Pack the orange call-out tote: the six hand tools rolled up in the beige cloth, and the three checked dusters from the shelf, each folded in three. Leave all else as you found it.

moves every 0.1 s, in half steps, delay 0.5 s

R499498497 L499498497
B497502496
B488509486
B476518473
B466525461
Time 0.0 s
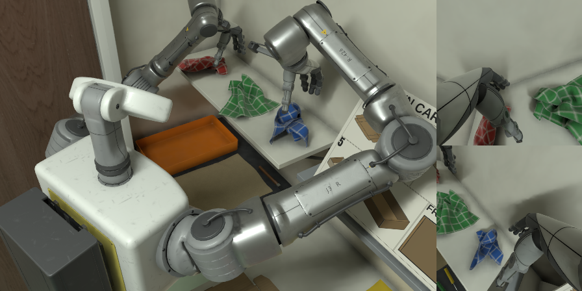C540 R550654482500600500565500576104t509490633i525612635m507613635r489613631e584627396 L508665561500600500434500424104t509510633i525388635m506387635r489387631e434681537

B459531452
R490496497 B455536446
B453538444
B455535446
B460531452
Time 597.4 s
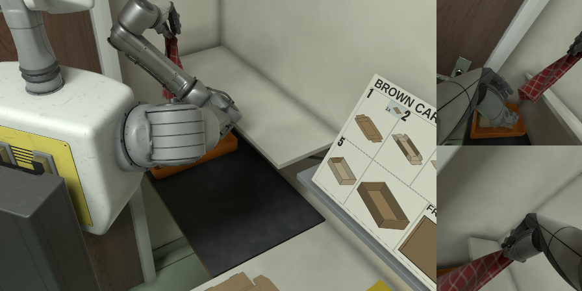C540 R461643557529587540512455589000t517540635i526554636m506553636r489551631e502668485 L440696520579531552555500416043t514479634i525420635m506420636r489419631e342718442

Rt502518494e550386502
Rt502518494e533416499
R502496497t502518494
Rt502518494
Rt502518494
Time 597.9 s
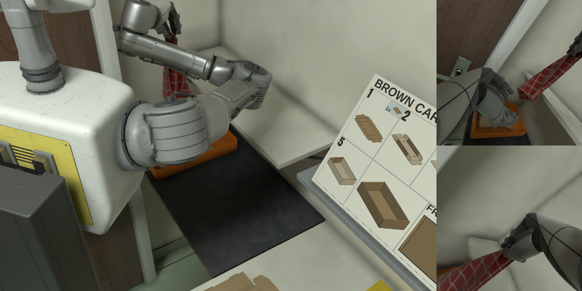C540 R462643557529587540512455589000t517540635i526554636m506553636r489551631e519648487 L440696520579531552555500416043t514479634i525420635m506420636r489419631e342718442

Rt502518494
Rt502518494
Rt502518494
Rt502518494
Rt502518494
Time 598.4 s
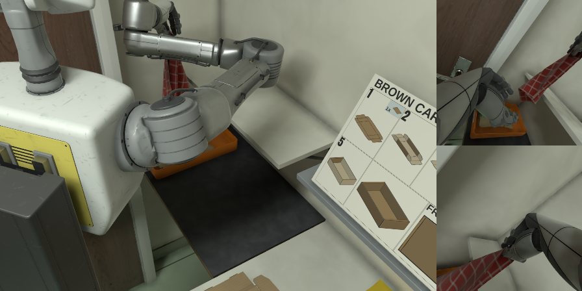C540 R462643557529587540512456589000t517540635i526554636m506553636r489551631e526631487 L440696520579531552555500416043t514479634i525420635m506420636r489419631e342718442

Rt502518494
Rt502518494
Rt502518494
Rt502518494
Rt502518494
Rt502518494
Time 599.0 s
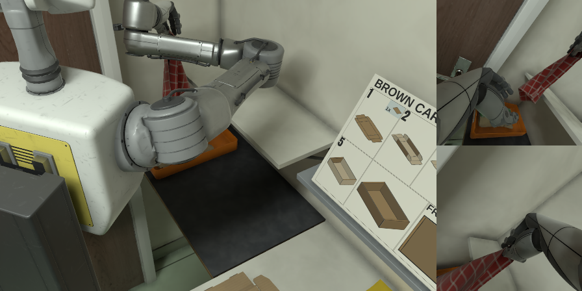C540 R462643557529587540512456589000t517540635i526554636m506553636r489551631e526632487 L440696520579531552555500416043t514479634i525420635m506420636r489419631e342718442

Rt502518494
Rt502518494
Rt502518494
Rt502518494
Rt502518494
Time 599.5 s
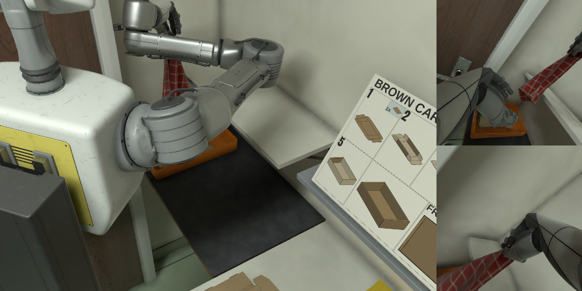C540 R462643557529587540512456589000t517540635i526554636m506553636r489551631e526632487 L440696520579531552555500416043t514479634i525420635m506420636r489419631e342718442

Rt502518494
Rt502518494
Rt502518494
Rt502518494
Rt502518494
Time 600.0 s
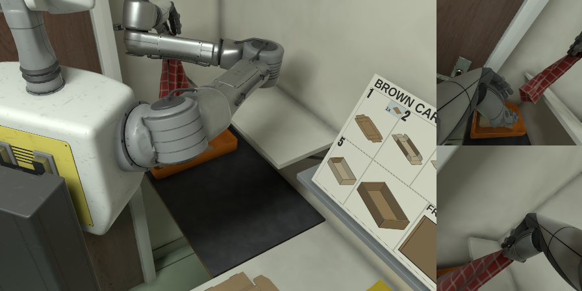C540 R462643557529587540512456589000t517540635i526554636m506553636r489551631e526632487 L440696520579531552555500416043t514479634i525420635m506420636r489419631e342718442

Rt502518494
Rt502518494
Rt502518494
Rt502518494
Rt502518494
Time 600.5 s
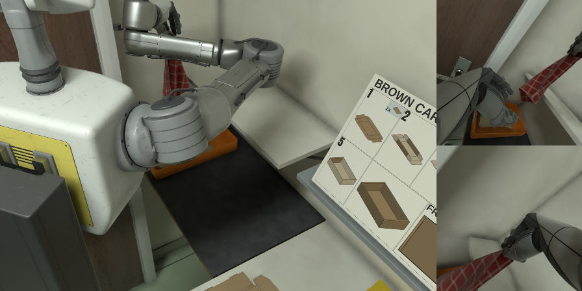C540 R462643557529587540512456589000t517540635i526554636m506553636r489551631e526632487 L440696520579531552555500416043t514479634i525420635m506420636r489419631e342718442

Rt502518494
Rt502518494
Rt502518494
Rt502518494
Rt502518494
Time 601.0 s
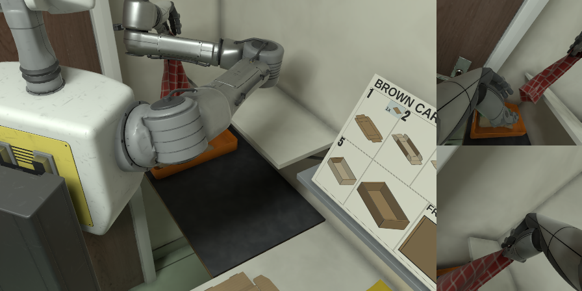C540 R462643557529587540512456589000t517540635i526554636m506553636r489551631e526632487 L440696520579531552555500416043t514479634i525420635m506420636r489419631e342718442

Rt502518494
Rt502518494
Rt502518494
Rt502518494
Rt502518494
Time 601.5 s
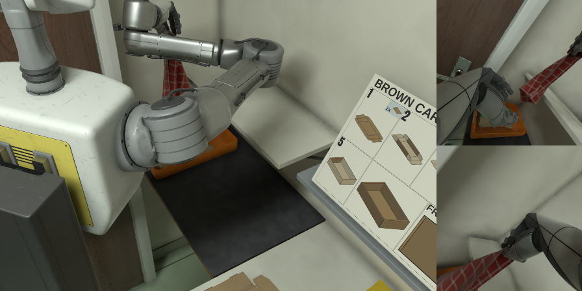C540 R462643557529587540512456589000t517540635i526554636m506553636r489551631e526632487 L440696520579531552555500416043t514479634i525420635m506420636r489419631e342718442

Rt502518494
Rt502518494
Rt502518494
Rt502518494
Rt502518494
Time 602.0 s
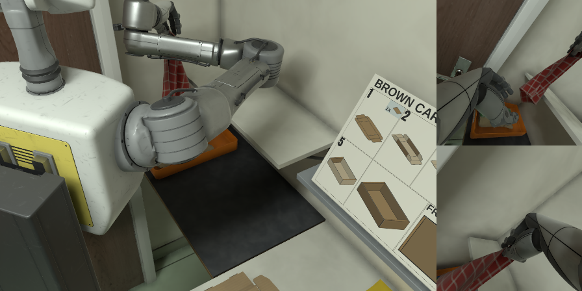C540 R462643557529587540512456589000t517540635i526554636m506553636r489551631e526632487 L440696520579531552555500416043t514479634i525420635m506420636r489419631e342718442

Rt502518494
Rt502518494
Rt502518494
Rt502518494
Rt502518494
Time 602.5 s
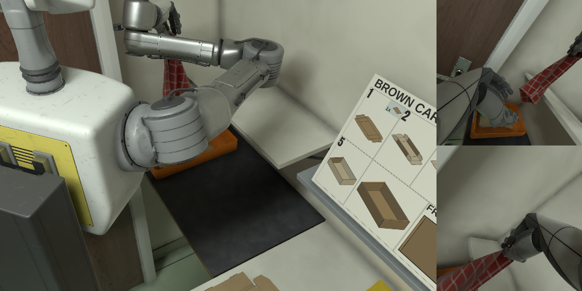C540 R462643557529587540512456589000t517540635i526554636m506553636r489551631e526632487 L440696520579531552555500416043t514479634i525420635m506420636r489419631e342718442

Rt502518494
Rt502518494
Rt502518494
Rt502518494
Rt502518494
Rt502518494
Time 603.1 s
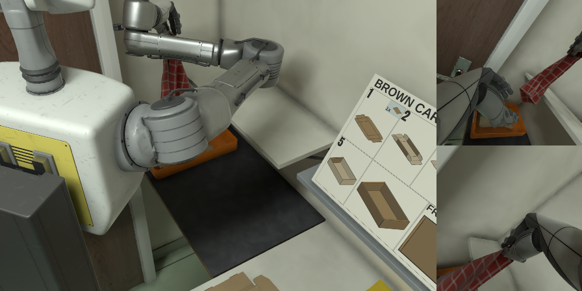C540 R462643557529587540512456589000t517540635i526554636m506553636r489551631e526632487 L440696520579531552555500416043t514479634i525420635m506420636r489419631e342718442

Rt502518494
Rt502518494
Rt502518494
Rt502518494
Rt502518494
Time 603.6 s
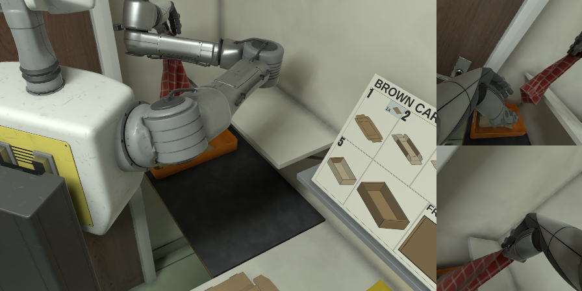C540 R462643557529587540512456589000t517540635i526554636m506553636r489551631e526632487 L440696520579531552555500416043t514479634i525420635m506420636r489419631e342718442

Rt502518494
Rt502518494
Rt502518494
Rt502518494
Rt502518494
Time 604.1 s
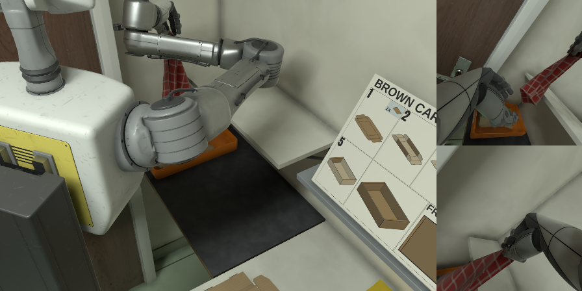C540 R462643557529587540512456589000t517540635i526554636m506553636r489551631e526632487 L440696520579531552555500416043t514479634i525420635m506420636r489419631e342718442

Rt502518494
Rt502518494
Rt502518494
Rt502518494
Rt502518494
Rt502518494
Rt502518494
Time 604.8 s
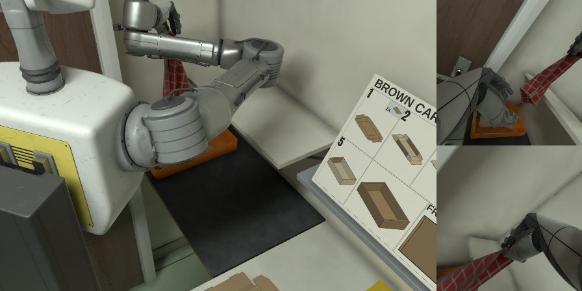C540 R462643557529587540512456589000t517540635i526554636m506553636r489551631e526632487 L440696520579531552555500416043t514479634i525420635m506420636r489419631e342718442

Rt502518494
Rt502518494
Rt502518494
Rt502518494
Rt502518494
Rt502518494
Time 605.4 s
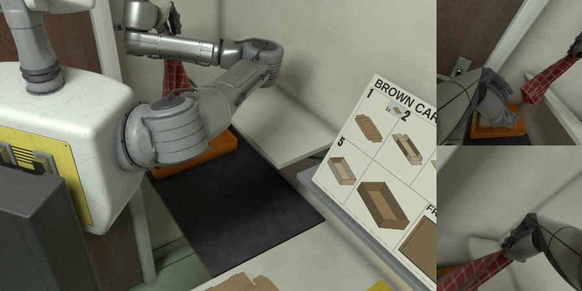C540 R462643557529587540512456589000t517540635i526554636m506552636r489551631e526632487 L440696520579531552555500416043t514479634i525420635m506420636r489419631e342718442

Rt502518494
Rt502518494
Rt502518494
Rt502518494
Rt502518494
Rt502518494
Rt502518494
Rt502518494
Rt502518494
Rt502518494
Rt502518494
Rt502518494
Rt502518494
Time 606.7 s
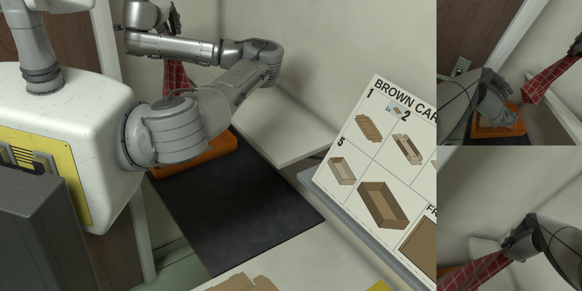C540 R462643557529587540512456589000t517540635i526554636m506552636r489551631e526632487 L440696520579531552555500416043t514479634i525420635m506420636r489419631e342718442

Rt502518494
Rt502518494
Rt502518494
Rt502518494
Rt502518494
Rt502518494
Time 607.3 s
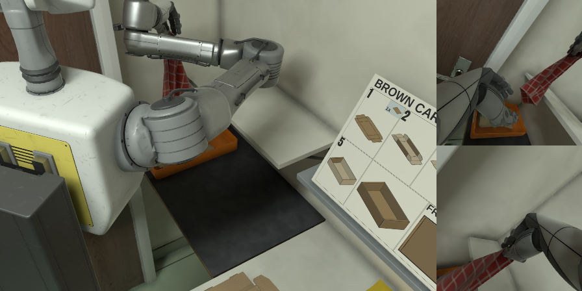C540 R462643557529587540512456589000t517540635i526554636m506552636r489551631e526632487 L440696520579531552555500416043t514479634i525420635m506420636r489419631e342718442

Rt502518494
Rt502518494
Rt502518494
Rt502518494
Rt502518494
Rt502518494
Rt502518494
Rt502518494
Rt502518494
Rt502518494
Rt502518494
Rt502518494
Rt502518494
Rt502518494
Rt502518494
Rt502518494
Rt502518494
Rt502518494
Rt502518494
Rt502518494
Rt502518494
Rt502518494
Rt502518494
Rt502518494
Rt502518494
Rt502518494
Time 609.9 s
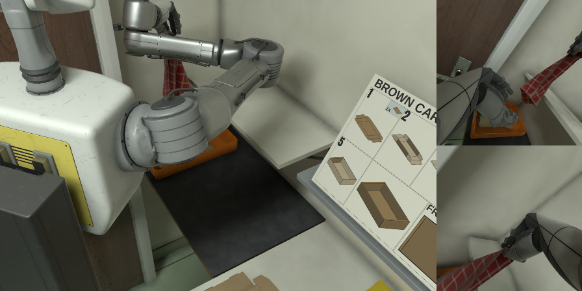C540 R462643557529587540512456589000t517541635i526554636m506552636r489551631e526632487 L440696520579531552555500416043t514479634i525420635m506420636r489419631e342718442

Rt502518494
Rt502518494
Rt502518494
Rt502518494
Rt502518494
Rt502518494
Rt502518494
Rt502518494
Rt502518494
Rt502518494
Rt502518494
Rt502518494
Rt502518494
Rt502518494
Rt502518494
Rt502518494
Rt502518494
Rt502518494
Rt502518494
Rt502518494
Rt502518494
Rt502518494
Rt502518494
Rt502518494
Rt502518494
Rt502518494
Rt502518494
Rt502518494
Rt502518494
Rt502518494
Rt502518494
Rt502518494
Rt502518494
Rt502518494
Rt502518494
Rt502518494
Rt502518494
Rt502518494
Rt502518494
Rt502518494 Lt500497500i500501500m500502500r500502500
Rt502518494 L503494502501496498500t500498500m500501500r500504500
Rt502518494 L506488506501492498500t501494499i500503500m500502500r500504500
Rt502518494 L510484511500490500500t500498500i500501500r500501500
Rt502518494 L513482513500488500500r500501500
Rt502518494 L513480513501486498500t500495499i500503499m500502499
Rt502518494 L512478514501484498500t500499500i500501500m500501500e551506516
Rt502518494 L514480515501484498500t500498500i500501500m500501500e545502534
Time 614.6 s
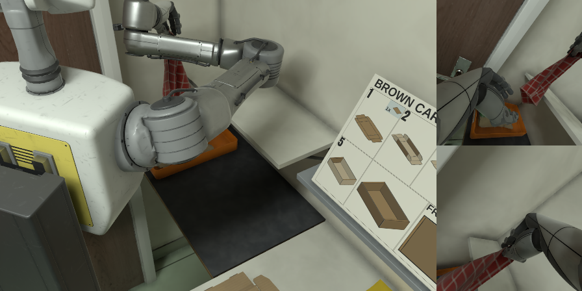C540 R462643557529587540512456589000t517541635i526554636m506552636r489551631e526632487 L440695520579530553556500417040t514477634i525421635m506421635r489421631e343718442

Rt502518494 L515480518503486499500t500502500m500501500e539500547
Rt502518494 L514482520503486499500i500501500e541500541
Rt502518494 L515486518501486498500t500502500e546500525
Rt502518494 L514488515501488498500e545498515
Rt502518494 L513492513501488498500e538498511
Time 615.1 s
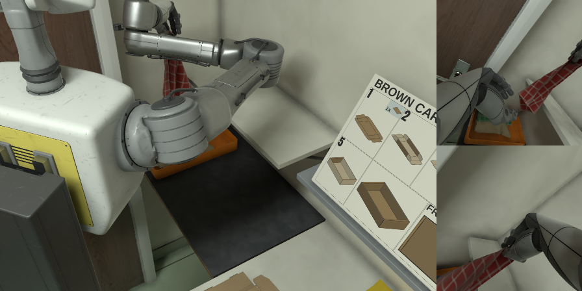C540 R462643557529587540512456589000t517541635i526554636m506552636r489551631e526632487 L443691524572530562565500424032t515472634i525424635m506423635r489423631e355721444

Rt502518494 L512496514501490498500
Rt502518494 L512498514501492498500
Rt502518494 L511500516503492499500
Rt502518494 L512502514503492499500
Rt502518494 L511500513500494500500
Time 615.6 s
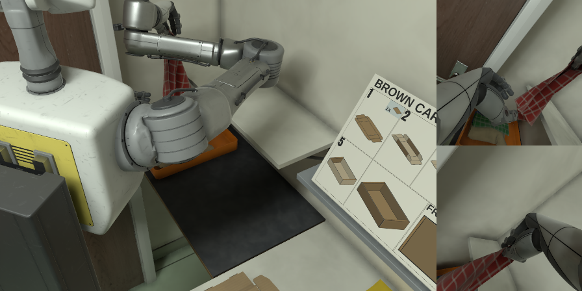C540 R462643557529587540512456589000t517541635i526554636m506552636r489551631e526632487 L447686531563527572575500434034t514474634i525424635m506424635r489423631e368720452

R499498497t502518494 L511500513500494500500
Rt502518494 L511500513
Rt502518494 L509500512
Rt502518494 L509500512500498500500
Rt502518494 L509498512
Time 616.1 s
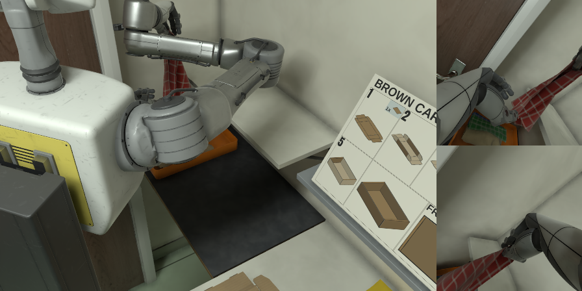C540 R462643557529587540512456589000t517541635i526554636m506552636r489551631e526632487 L450687535558526577580500440034t514475634i525424635m506424635r489423631e374720453

Rt502518494 L508498510
Rt502518494 L508500510e506496517
Rt502518494 L508500510
Rt502518494 L505498510
Rt502518494 L505498508500498500500
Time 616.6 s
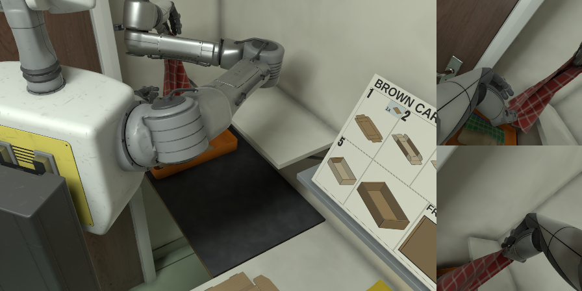C540 R462643557529587540512456589000t517541635i526554636m506552636r489551631e526632487 L453687539555526579582500443034t514475634i525424635m506424635r489423631e378719456

Rt502518494 L502498504
Rt502518494
Rt502518494
Rt502518494 L499500497
Rt502518494
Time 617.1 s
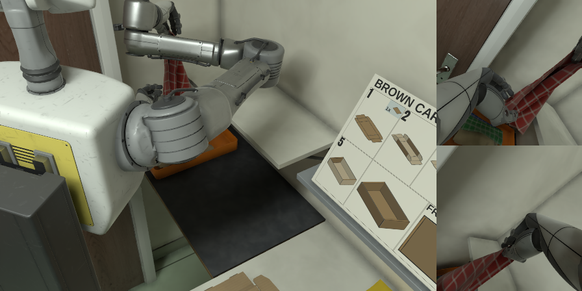C540 R462643557529587540512456589000t517541635i526554636m506552636r489551631e526632487 L455687543555526579582500443034t514475634i525424635m506424635r489423631e381718459

Rt502518494
Rt502518494
Rt502518494
Rt502518494
Rt502518494
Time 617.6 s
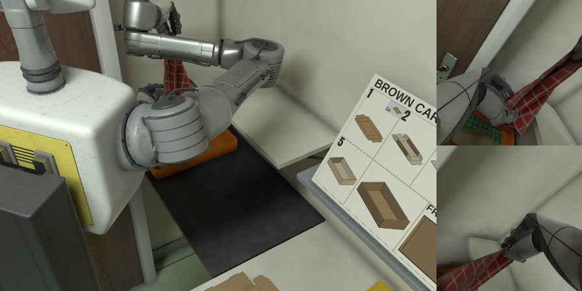C540 R462643557529587540512456589000t517541635i526554636m506552636r489551631e526632487 L456688543555526580583500444034t514475634i525424635m506424635r489423631e382718459

Rt502518494
Rt502518494
Rt502518494
Rt502518494
Rt502518494
Rt502518494
Rt502518494
Rt502518494
Rt502518494
Rt502518494
Rt502518494
Rt502518494
Rt502518494
Rt502518494
Rt502518494
Rt502518494
Rt502518494
Rt502518494
Rt502518494
Rt502518494
Rt502518494
Rt502518494
Rt502518494
Rt502518494
Rt502518494
Rt502518494
Rt502518494
Rt502518494
Rt502518494
Rt502518494
Rt502518494
Rt502518494
Rt502518494
Rt502518494
Rt502518494
Rt502518494
Rt502518494
Rt502518494
Rt502518494
Rt502518494
Rt502518494
Rt502518494
Rt502518494
Rt502518494
Rt502518494
Rt502518494
Rt502518494
Rt502518494
Rt502518494
Rt502518494
Rt502518494
Rt502518494
Rt502518494
Rt502518494
Rt502518494
Rt502518494
Rt502518494 Lt500499500i500501500m500501500r500502500
Rt502518494 Lt501496500i500504500m500504500r500505500
Rt502518494 Lm500504500r500505500
Rt502518494 Lt501496500i500504500m500504500r500505500
Rt502518494 Lt501497500i500504500m500504500r500505500
Rt502518494 Lt501497500i500504500m500504500r500505500
Rt502518494 Lt501497500i500504500m500504500r500505500
Rt502518494 Lt501497500i500504500m500504500r500505500
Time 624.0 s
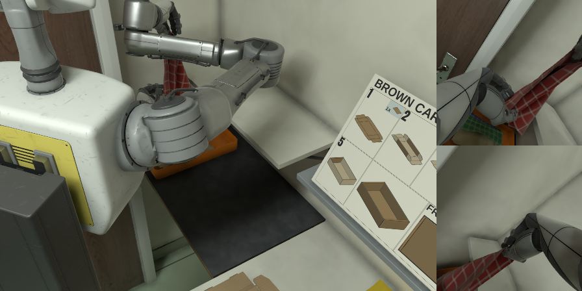C540 R462643557529587540512456589000t517541635i526554636m506552636r489551631e526632487 L456688543555526580583500444028t515472634i525427635m506427635r489428631e382718459

Rt502518494 Lt501497500i500504500m500504500r500505500
Rt502518494 Lt501497500i500505500m500504500r500505500
Rt502518494 Lt501496500i500505500m500504500r500505500
Rt502518494 Li500505500m500505500r500506500
Rt502518494 Lt501497500i500505500m500505500
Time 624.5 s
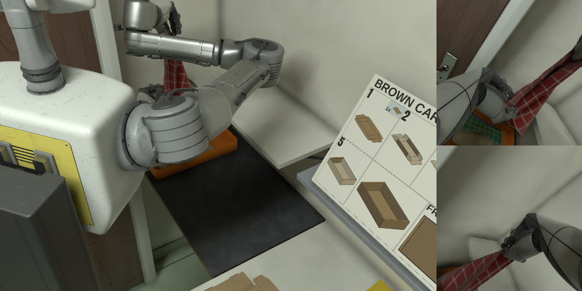C540 R462643557529587540512456589000t517541635i526554636m506552636r489551631e526632487 L456688543555526580583500444019t516467634i525433635m506432635r489434631e382718459

Rt502518494 Lt501497500i500505500m500505500r500504500
Rt502518494 Lt501496500i500505500m500505500r500505500
Rt502518494 Li500505499m500505500
Rt502518494 Lt501497500i500505499m500505500
Rt502518494 Lt501496500i500504499m500504500
